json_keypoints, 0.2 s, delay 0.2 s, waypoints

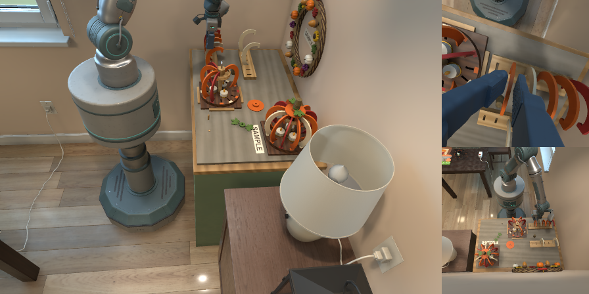R 412 266 990, -4 0 -100, -1 100 0, 14. Base. Camera 321 -987 1755, 10 63 -77, 99 -8 6
{"arm": {"points": [417.7, 265.6, 1110.3, 412.7, 248.8, 990.4, 412.3, 282.4, 990.4]}, "base": [0.0, 0.0, 0.000]}

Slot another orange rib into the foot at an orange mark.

{"arm": {"points": [417.5, 265.9, 1082.7, 412.5, 249.2, 962.8, 412.1, 282.8, 962.8]}, "base": [0.9, 0.0, 0.000]}
